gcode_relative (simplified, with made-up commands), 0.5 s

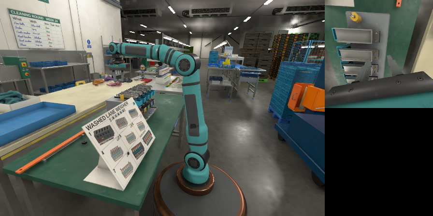R 511 478 320, 0 0 -100, 22 98 0, 46. Base. Camera -708 437 531, 91 -23 -34, -24 -97 2

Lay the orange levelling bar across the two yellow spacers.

G91 G1 X-78.3 Y73.8 Z-56.2 A0.1 B0.3 C-3.5 S46.3
